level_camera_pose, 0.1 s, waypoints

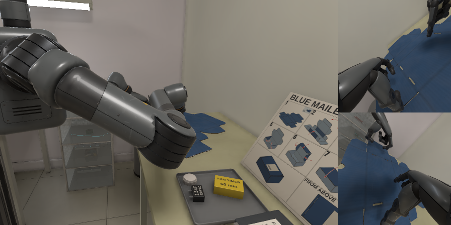R 37 360 837, 8 99 7, 6 -7 100, 71, tips 17 -13 122, 29 105 124, 6 44 75, -13 40 67. L -128 366 1029, 11 99 8, -88 13 -45, 29, tips 17 -15 108, 27 -77 109, 6 -44 75, -13 -40 67. Base. Camera 407, 1 32 95, 100 -4 0
R509590459508599507506493600071t500500500i500500500m500500500r500500500 L468591507511599508412513455029t500500500i500500500m500500500r500500500 B500500500

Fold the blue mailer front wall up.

R507589467508600505484496599071m500500501r500500498 L465591497520597514416524451029t500501500m500500501r500500501
